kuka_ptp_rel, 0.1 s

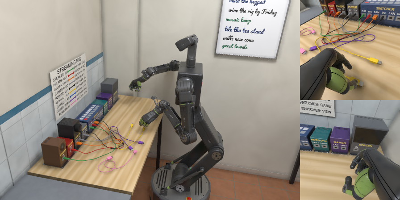R joints 52 67 -63 126 42 -59 92, 469 -208 958, 13 46 -88, 95 -31 -2, 10, tips 17 29 107, 17 65 108, 6 44 74, -10 40 66, -21 39 60. L joints -14 18 -39 141 -32 -93 92, 318 130 854, 33 -30 -89, -66 -75 1, 17, tips 15 -25 124, 15 -70 125, 6 -44 74, -10 -40 66, -21 -39 60. Torso joints 442. Base. Camera 22 1794 1826, 14 -90 -42, -99 -17 4

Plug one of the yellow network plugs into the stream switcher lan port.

R: GRIP(10.1)
L: PTP_REL {A1 0.87, A2 2.30, A3 1.40, A4 0.73, A5 4.52, A6 2.10, A7 -1.54}
L: GRIP(16.6)
